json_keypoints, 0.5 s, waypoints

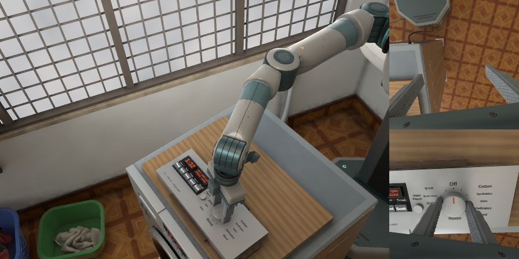R 844 -153 73, 12 -3 -99, 28 96 0, 48. L 508 262 268, 0 0 -100, 0 100 0, 128. Camera 1179 242 1049, -37 -53 -76, -76 64 -8
{"right": {"points": [830.5, -149.2, 192.2, 835.1, -185.3, 72.9, 853.8, -119.9, 73.2]}, "left": {"points": [507.7, 262.5, 388.1, 507.5, 336.3, 268.0, 507.7, 188.3, 268.2]}}

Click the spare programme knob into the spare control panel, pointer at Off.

{"right": {"points": [832.5, -149.4, 193.1, 836.2, -180.9, 73.8, 852.6, -125.1, 73.7]}, "left": {"points": [509.7, 262.0, 387.4, 509.5, 336.1, 267.5, 509.6, 188.1, 267.4]}}
